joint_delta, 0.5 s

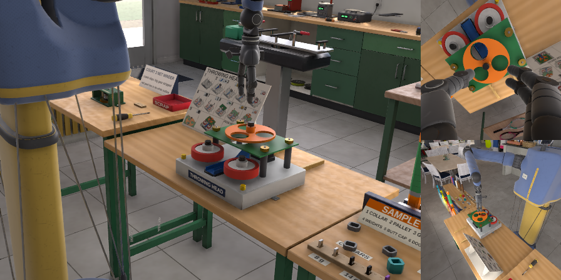R joints 103 48 -114 129 -73 -3 108, 582 -239 1075, 1 0 -100, 49 87 0, 67, tips 0 -46 176, 15 44 178, -15 44 178. Torso joints 877. Base. Camera -515 -1518 1548, 55 75 -36, 81 -58 3

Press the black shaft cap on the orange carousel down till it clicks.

R517498488507505511507501t500500500i500501500m500500500 T499 B500500500
